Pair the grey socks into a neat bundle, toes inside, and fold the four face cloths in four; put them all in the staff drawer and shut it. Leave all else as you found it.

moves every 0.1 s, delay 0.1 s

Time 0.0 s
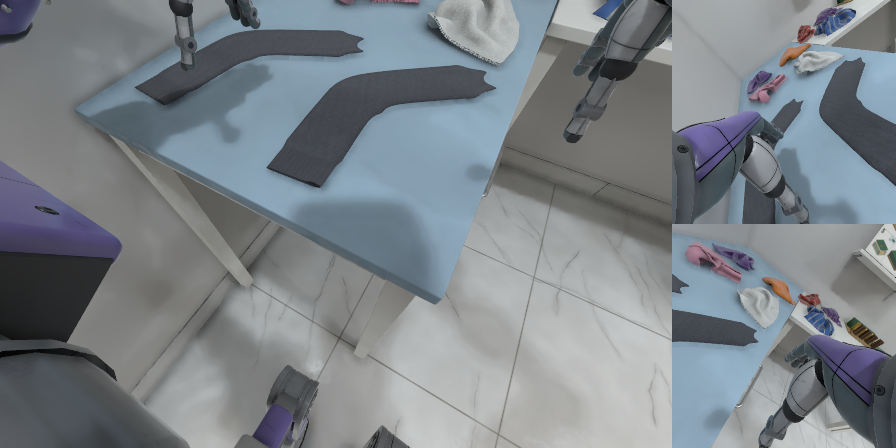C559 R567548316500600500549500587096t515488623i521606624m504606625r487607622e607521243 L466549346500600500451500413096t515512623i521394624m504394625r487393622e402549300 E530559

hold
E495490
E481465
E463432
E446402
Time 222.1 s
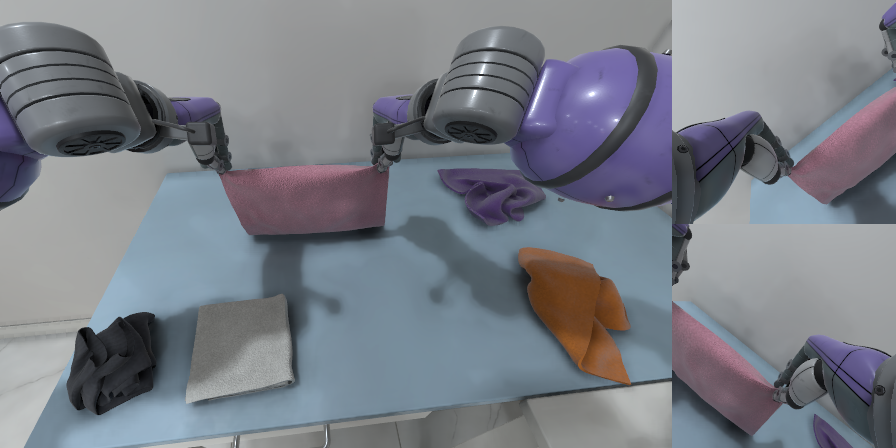C546 R520566345493596525476474593000t516536625i521551626m503551626r487547622e601543289 L460564338501597526498526403000t512459623i520453625m505451625r487453621e393533264 E494546

R501514484497500499500 L502514485497500501500
R501515485496500499500 L501515485496500501500
R501515486496500499500 L501515485496500500500
R501515486497500499500 L502515486497500500500
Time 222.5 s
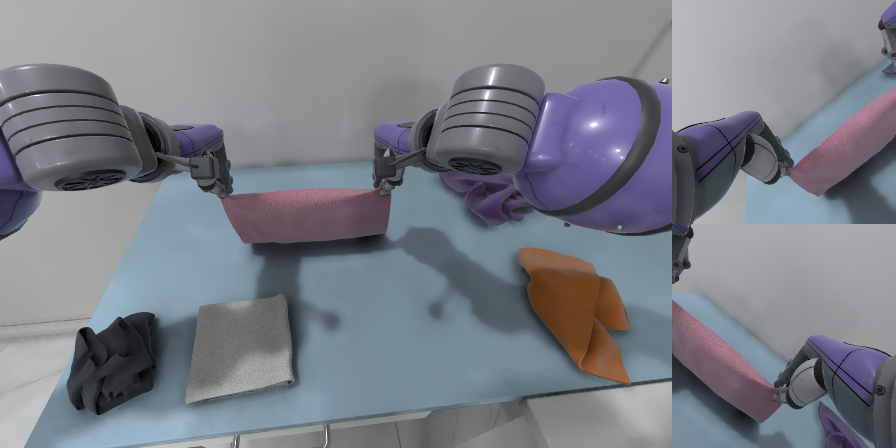C546 R521573338495598521476479595000t516536625i521551626m503551626r487547622e602545287 L460571331501598521497521402000t512459623i520453625m505451625r487453621e392536262 E494546

R502516487497500499500 L502516487497500500500
R502516488497500499500 L501517488497500500500e497503496
R501517488497500499500 L501517488497500500500
R501516489497500499500 L501515489497500500500
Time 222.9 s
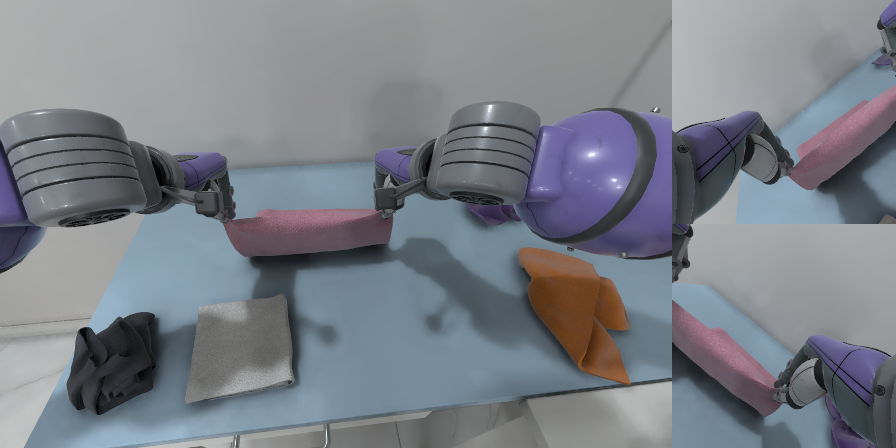C546 R522580332496599517475483595000t516536625i521551626m503551626r487547622e604548285 L461578326501598517497517402000t512459623i520453625m505451625r487453621e391538261 E494546

R501514491497500500500e503502497 L501513491497500500500
R501510493498500500500 L501511493
R501506496 L501508496
R500504498 L500504498499500500500
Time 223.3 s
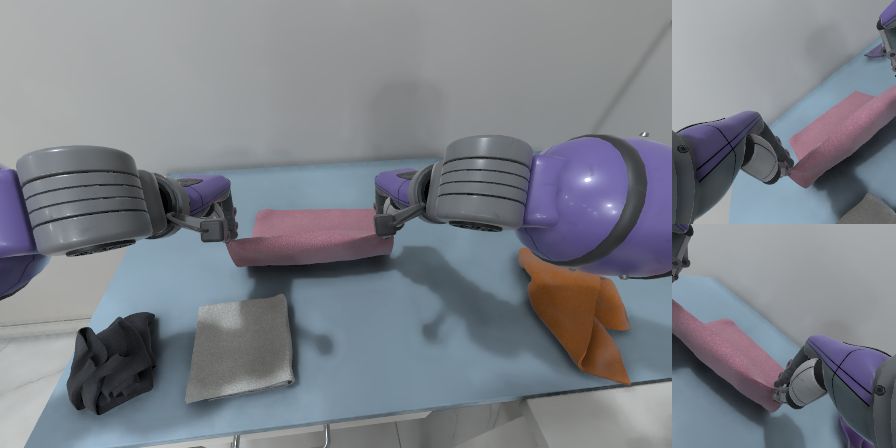C546 R522585328496599514475486596000t516536625i521551626m503550626r487547622e604549284 L462583322501599514498514401000t512459623i520453625m505451625r487453621e391540260 E494546

hold
hold
hold
R500499502499500500500 L500499503
R500499505 L500499507499501500500
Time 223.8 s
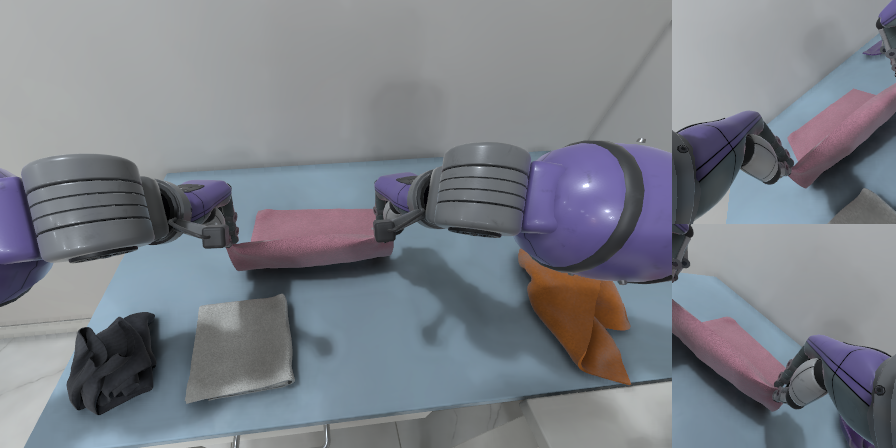C546 R522586328497599513475486596000t516536625i521551626m503550626r487547622e604549284 L462584322501599514498514401000t512459623i520453625m505451625r487453621e391540260 E494546

R500498509498500499500 L500500511498501500500
R500498512497501499500 L499501513497501501500
R500498515496501499500 L499500517497501501500
R500499516496501499500 L500500519496501500500
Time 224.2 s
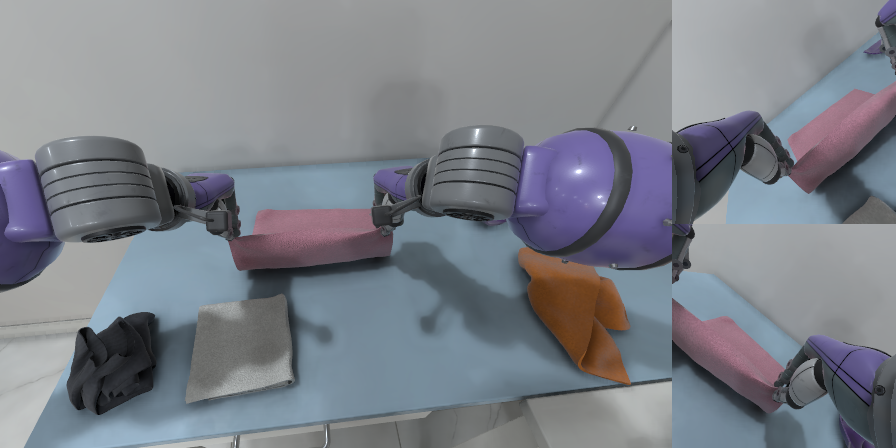C546 R522585332498600510476490597000t516536625i521551626m503550625r487547622e602548286 L461584327500599510496510401000t512459623i520453625m505451625r487453621e393539263 E494546

R500499516496501499500 L500500519496501500500
R500499516496501499500 L499501519496501500500e506495509
R501500516496501499500 L499501520496501500500
R500502516496501499500 L499502519496501501500
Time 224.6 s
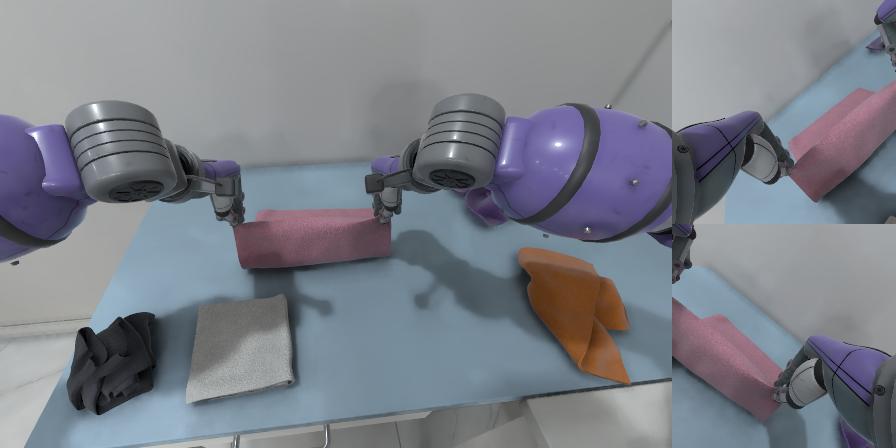C546 R522585339500600503477497597000t516536625i521551626m503550625r487547622e599547289 L461584335500600504495504400000t512459623i520453625m505451625r487453621e396538268 E494546

R500503517496501499500 L499503519496501501500
R500505517496501499500 L500505520496501501500
R501506516496501499500 L499506519495501500500
R501508515495501499500e492497506 L499507518495501500500
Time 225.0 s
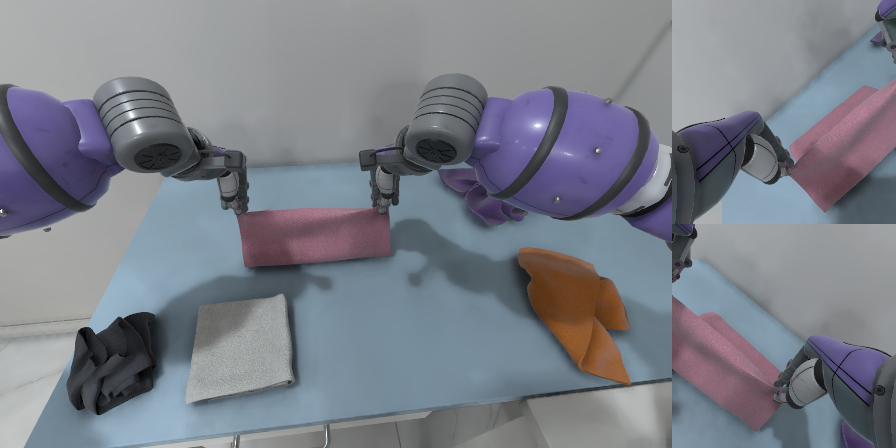C546 R522586346501600497479503598000t516536625i521551626m503550625r487547622e595548292 L461586343499600497493497400000t512459623i520453625m505451625r487453621e401538273 E494546

R500508515496501499500 L499508518496501500500
R500509514496500499500 L500509518496500501500
R500510514496500500500 L499510516497500501500
R501511513497501500500 L499511515497501500500
